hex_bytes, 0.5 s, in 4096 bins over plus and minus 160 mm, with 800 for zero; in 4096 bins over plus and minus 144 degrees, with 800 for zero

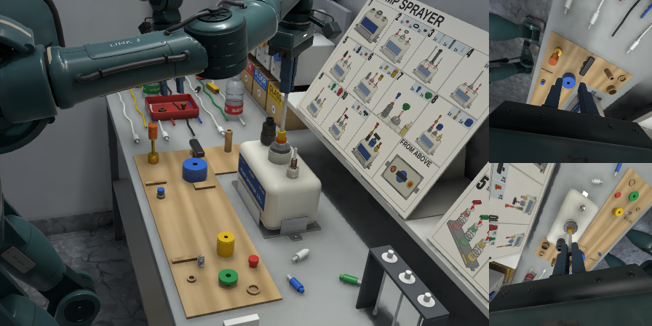R 113 407 1010, 0 100 0, -46 0 -89, 6. L -134 504 1182, 9 99 -14, 84 0 54, 30. Base. Camera 689, 4 50 86, 100 -7 0

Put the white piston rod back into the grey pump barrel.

800801892800800800FFC800800800800800800B92800800800
